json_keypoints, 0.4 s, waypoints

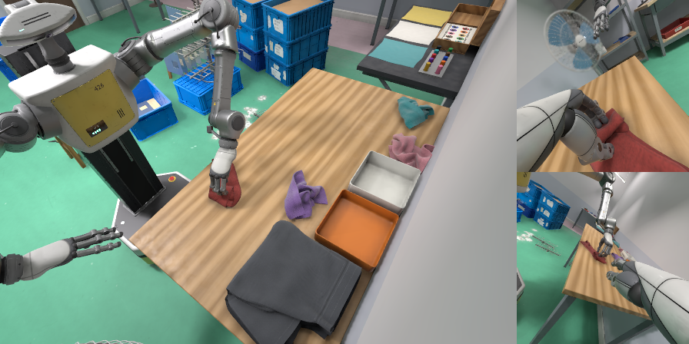R 509 -351 919, 7 20 -98, 32 92 21, 39, tips 30 105 101, 29 155 104, 5 166 110, -18 153 110. L 598 88 837, 3 -9 -100, -31 94 -9, 36, tips 14 -25 134, 25 -77 135, 7 -77 135, -11 -78 131. Base. Camera 1083 -253 1601, -42 47 -78, 80 60 -7
{"right": {"points": [500.8, -374.5, 1036.6, 499.7, -377.9, 913.0, 518.7, -323.2, 925.5], "thumb": [30.4, 104.7, 101.1], "index": [28.7, 154.6, 104.4], "middle": [4.9, 165.6, 109.6], "ring": [-18.4, 152.9, 109.9]}, "left": {"points": [594.1, 98.8, 956.4, 589.2, 115.0, 834.3, 606.9, 61.9, 839.5], "thumb": [14.3, -24.8, 134.2], "index": [25.0, -77.3, 135.4], "middle": [6.7, -77.1, 135.1], "ring": [-11.1, -77.8, 131.1]}, "base": [0.0, 0.0, 0.000]}

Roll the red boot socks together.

{"right": {"points": [500.9, -373.5, 1036.9, 499.8, -377.1, 913.4, 518.8, -322.1, 925.9], "thumb": [30.1, 103.8, 101.9], "index": [29.0, 154.6, 104.7], "middle": [4.9, 166.0, 109.2], "ring": [-18.8, 156.2, 105.5]}, "left": {"points": [595.1, 96.5, 969.1, 589.4, 114.1, 846.4, 609.2, 54.7, 853.1], "thumb": [14.1, -22.2, 134.2], "index": [25.0, -79.9, 135.5], "middle": [6.7, -79.9, 135.2], "ring": [-11.1, -80.4, 131.1]}, "base": [0.2, 0.0, 0.000]}
